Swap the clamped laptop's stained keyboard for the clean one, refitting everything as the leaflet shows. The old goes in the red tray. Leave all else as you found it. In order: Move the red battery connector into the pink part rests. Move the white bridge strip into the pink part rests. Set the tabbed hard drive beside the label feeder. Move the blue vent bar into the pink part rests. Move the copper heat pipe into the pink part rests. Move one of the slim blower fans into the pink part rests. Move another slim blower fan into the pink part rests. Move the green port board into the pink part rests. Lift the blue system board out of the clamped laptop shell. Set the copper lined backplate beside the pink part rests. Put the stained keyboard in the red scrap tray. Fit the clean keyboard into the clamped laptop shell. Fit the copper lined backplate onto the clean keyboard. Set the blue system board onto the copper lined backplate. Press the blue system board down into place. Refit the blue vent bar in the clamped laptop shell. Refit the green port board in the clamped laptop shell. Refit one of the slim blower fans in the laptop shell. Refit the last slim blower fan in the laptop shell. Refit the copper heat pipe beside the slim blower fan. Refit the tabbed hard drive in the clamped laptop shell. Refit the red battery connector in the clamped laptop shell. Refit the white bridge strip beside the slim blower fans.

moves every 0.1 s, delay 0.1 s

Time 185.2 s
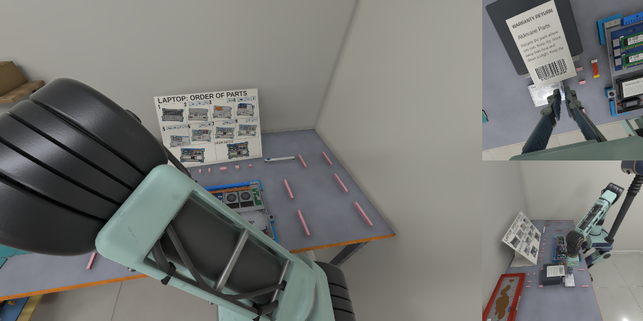C544 R410635322499600501599501512011e472527272

hold
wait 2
R500501500
R500503500
R500505501
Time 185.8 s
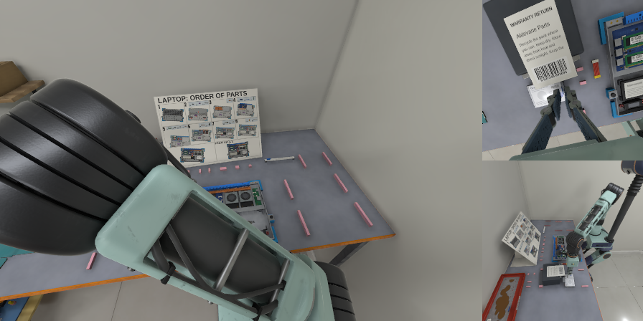C544 R410636322499600501599501512011e472527272

R500507501
R500507500
R500506500
R500503500
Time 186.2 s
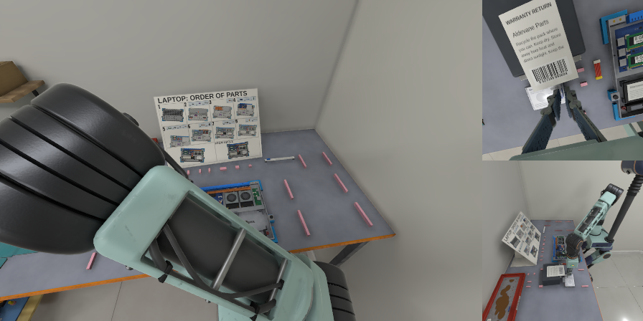C544 R410638322499600501599501512011e471528272

R500502500
R500501500500499500489
hold
hold
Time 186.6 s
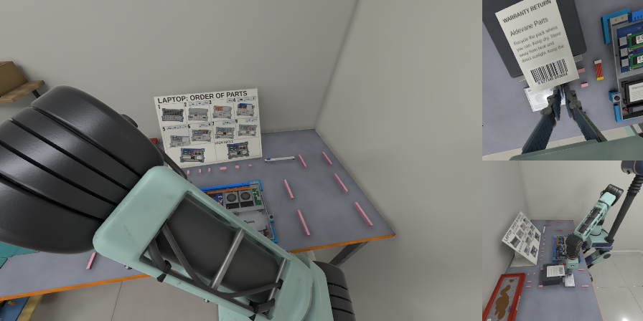C544 R410639322499600501599501513010e471528272

hold
hold
hold
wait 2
R500497500
